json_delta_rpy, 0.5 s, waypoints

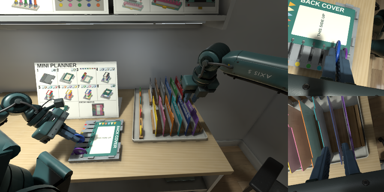R 556 65 187, 30 16 -94, 50 -87 1, 23. L 246 407 90, 30 -51 -81, -86 -51 -1, 4. Base. Head 28 35. Camera 107 41 490, 72 38 -57, 47 -88 0

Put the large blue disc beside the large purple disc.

{"right": {"position": {"x": 0.0, "y": 0.1, "z": -0.1}}, "left": {"position": {"x": 1.2, "y": -1.5, "z": -46.0}, "rotation": {"roll": -0.1, "pitch": 0.0, "yaw": 0.1}, "grip": 0.00}, "head": {"pan": -0.1, "tilt": 0.1}}
